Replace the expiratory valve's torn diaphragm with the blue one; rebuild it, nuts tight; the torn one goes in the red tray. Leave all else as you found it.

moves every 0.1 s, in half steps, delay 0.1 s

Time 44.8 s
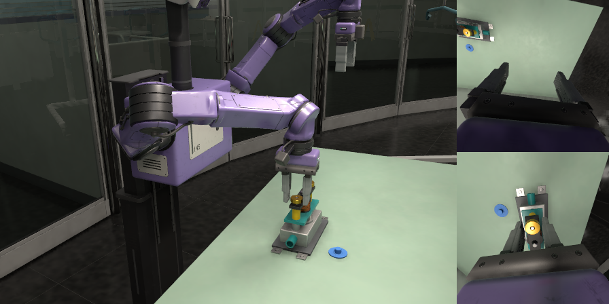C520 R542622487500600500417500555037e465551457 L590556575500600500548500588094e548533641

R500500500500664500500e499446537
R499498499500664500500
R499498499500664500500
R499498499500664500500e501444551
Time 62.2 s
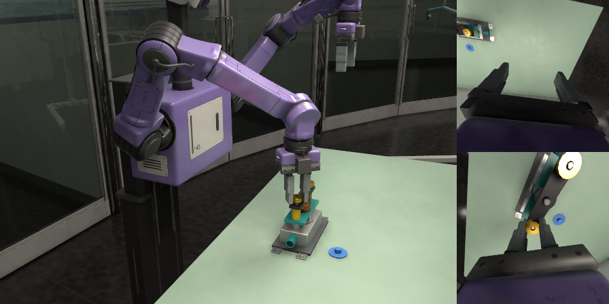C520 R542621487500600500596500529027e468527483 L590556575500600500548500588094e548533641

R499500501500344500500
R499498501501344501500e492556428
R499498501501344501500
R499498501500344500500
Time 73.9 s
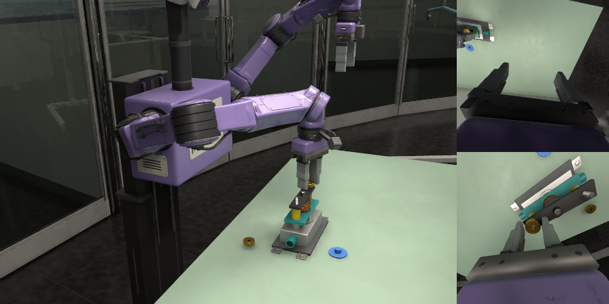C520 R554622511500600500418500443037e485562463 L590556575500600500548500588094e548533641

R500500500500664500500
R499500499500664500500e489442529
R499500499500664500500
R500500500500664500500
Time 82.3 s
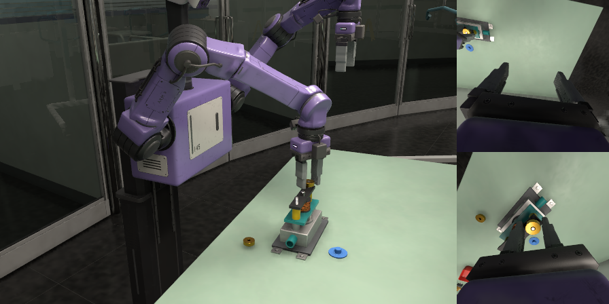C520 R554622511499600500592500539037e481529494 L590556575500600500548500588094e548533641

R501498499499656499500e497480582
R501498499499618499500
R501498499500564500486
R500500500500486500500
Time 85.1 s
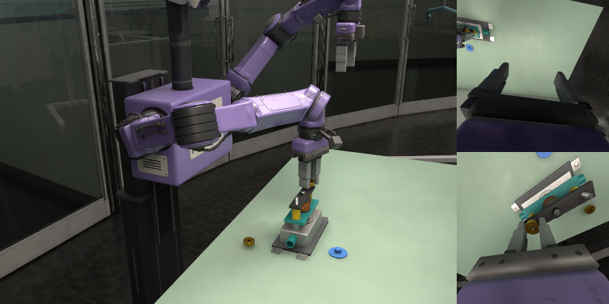C520 R554621510500600499440499420027e486567461 L590556575500600500548500588094e548533641

R497498503500336500500
R499498501500336500500
R497498500500334500500e513564496
R497498500500334500500
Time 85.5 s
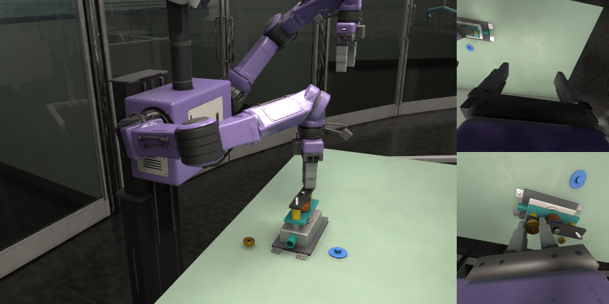C520 R554621510500600499509499400027e487573460 L590557575500600500548500588094e548533641

R497498500500342500500
R497498500501382501500
R497500500500428500500
hold
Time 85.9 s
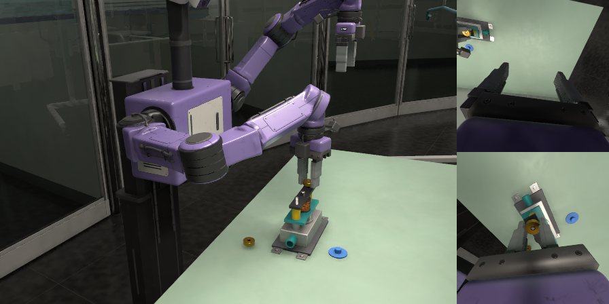C520 R554621511500600500581500441027e489582460 L590556575500600500548500588094e548533641

hold
hold
hold
R499500499501546501510e496486498
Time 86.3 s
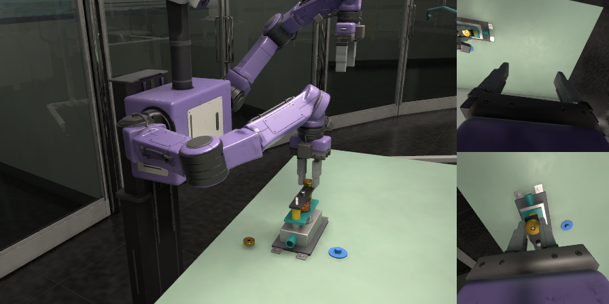C520 R554621511500600500586500449027e489583460 L590556575500600500548500588094e548533641

R499500499501594501500
R499498499500636500500e490454498
R500498500500656500500
R499498501500662500500
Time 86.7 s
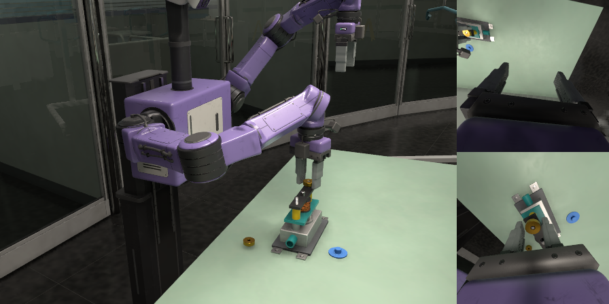C520 R554621510500600500565500424037e488579460 L590556575500600500548500588094e548533640

R499500501500664500500e487440504
R500500500500664500500
R500500500500664500500e490446510
R500500500500664500500
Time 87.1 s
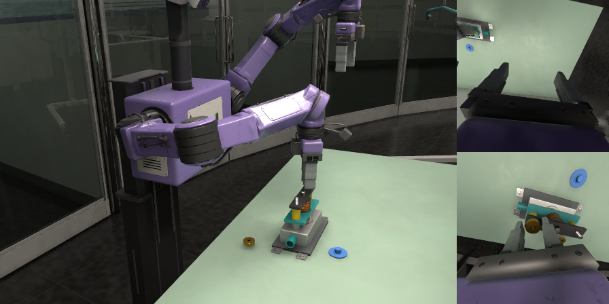C520 R554621511500600500487500401037e486570461 L590556575500600500548500588094e548533641

R500500500500664500500e488444514
R500498500500664500500
R500498500500664500500e489442521
R500498500500664500500
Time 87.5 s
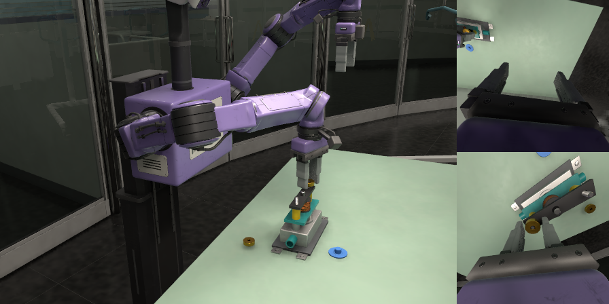C520 R554621511500600500413500452037e485559464 L590556575500600500548500588094e548533641

R500500500500664500500e489444527
R500500500500664500500
R500500497500664500500e489442532
R499500499500664500500
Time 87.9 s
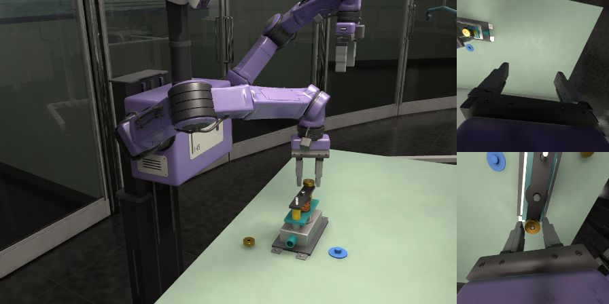C520 R554621511500600500403500522037e484553467 L590556575500600500548500588094e548533641

R499498499500666500500e490442542
R500500500500666500500
R500498500500666500500
R501498499500664500500e493444556
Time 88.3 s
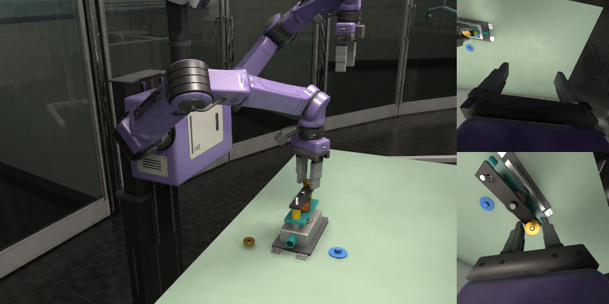C520 R554621511500600500452500588037e482544473 L590556575500600500548500588094e548533641

R501498499500664500500
R501500499500664500500
R500500500500664500500e494452569
R500500500500664500500
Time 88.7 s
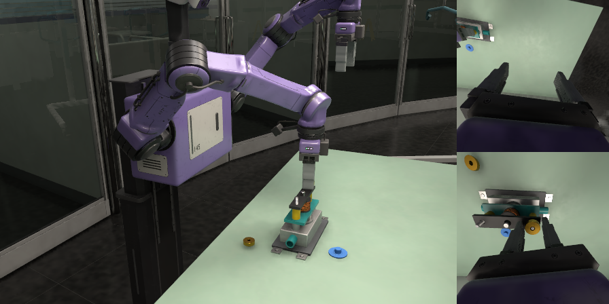C520 R554621511500600500533500594037e481536482 L590556575500600500548500588094e548533641

R499498499500664500500
R499500499500664500500e496462581
R500498497499664499500
R501500499499664499500
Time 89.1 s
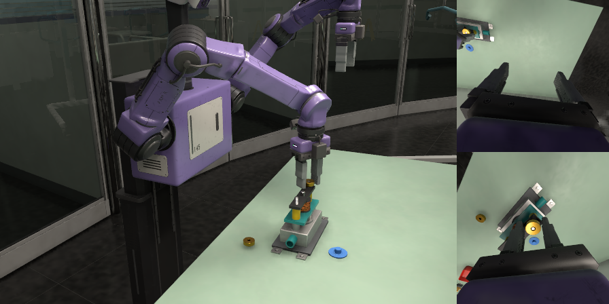C520 R554621511500600500592500539037e481529493 L590556575500600500548500588094e548533641

R501500499499656499500e499480583
R500500500500618500500
R500498500500564500486
R499498499500486500500
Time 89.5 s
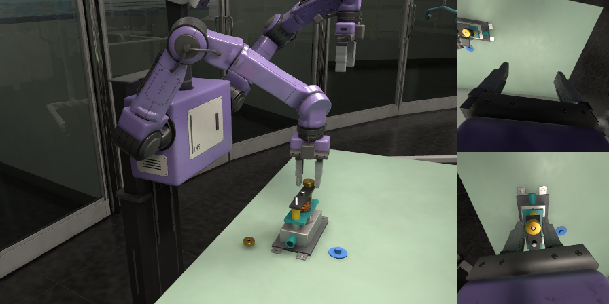C520 R554621511500600500592500461037e480526506 L590556575500600500548500588094e548533641

R499498499500420500500
R497500500500372500500e499516426
R497498500500348500500
R499498499500338500500
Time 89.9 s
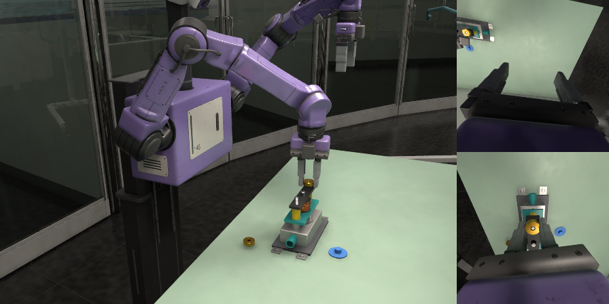C520 R554621511500600500598500479027e480526503 L590556575500600500548500588094e548533641

R499498499500336500500e503536410
R500498500500334500500
R500498500500336500500
R500498500500336500500e505552421
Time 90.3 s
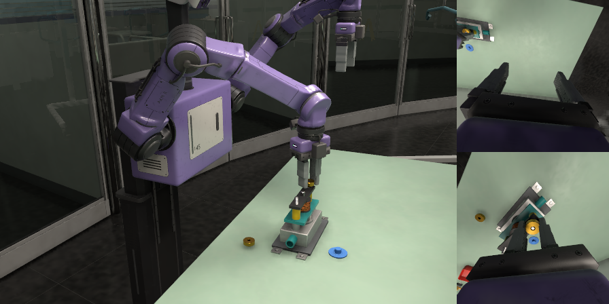C520 R554621511500600500582500558027e480530490 L590556575500600500548500588094e548533641

R500498500500336500500
R500498500500336500500
R500498500500336500500e508560435
R500498500500336500500
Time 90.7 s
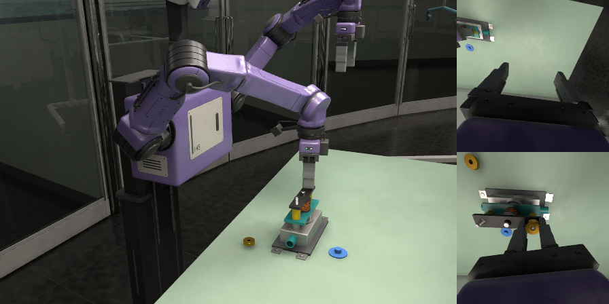C520 R554621510500600500512500599027e481538479 L590556575500600500548500588094e548533641

R499498501500336500500
R499498501500336500500e510562452
R499498501500336500500
R499498501500336500500e511566459
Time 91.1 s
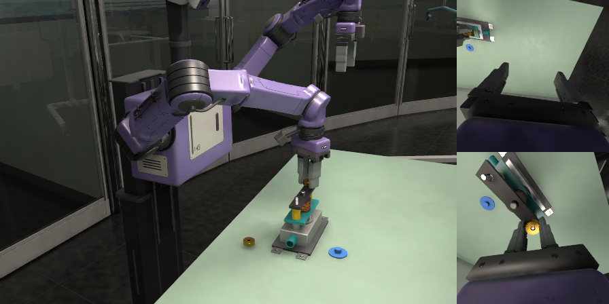C520 R554621510500600500434500575027e482546471 L590556575500600500548500588094e548533641

R499498501500336500500
R499498501500336500500
R499498501500336500500e512564472
R499498501500336500500
